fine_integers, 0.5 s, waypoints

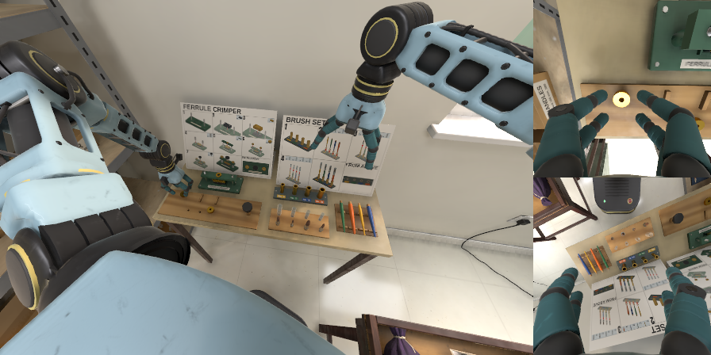R 487 46 368, 0 0 -100, 0 100 0, 112, tips 19 -66 131, 19 66 131, -19 66 131, -19 -66 131. L 300 562 52, 0 0 -100, 37 -93 0, 37, tips 19 27 131, 19 -27 131, -19 -27 131, -19 27 131. Base. Camera 119 41 661, 54 32 -78, 51 -86 0
48748,4568,36832,-4,-31392,27,11170,1857,-6585,13116,1857,6569,13122,-1857,6570,13121,-1857,-6570,13121,30001,56160,5203,-30856,-5880,79,3746,1858,2685,13075,1857,-2681,13076,-1857,-2690,13117,-1857,2737,13119,0,0,0

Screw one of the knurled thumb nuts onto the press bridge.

48725,4575,36852,-2,-31405,32,11170,1857,-6583,13117,1857,6567,13123,-1857,6567,13123,-1857,-6567,13123,29882,56152,3913,-30858,-5852,82,2362,1858,1919,13073,1857,-1953,13072,-1857,-1913,13116,-1857,1960,13118,-9,-4,-1
